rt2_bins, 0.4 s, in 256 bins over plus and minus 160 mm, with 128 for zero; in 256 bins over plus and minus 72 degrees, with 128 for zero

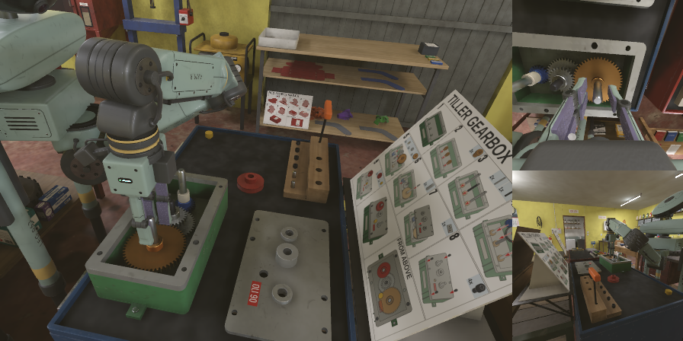R 435 -290 114, 0 0 -100, -18 -98 0, 35. Base. Camera 558 -651 480, 9 81 -58, 100 -7 6

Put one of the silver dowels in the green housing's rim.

0 151 146 164 128 128 127 210 128 128 128
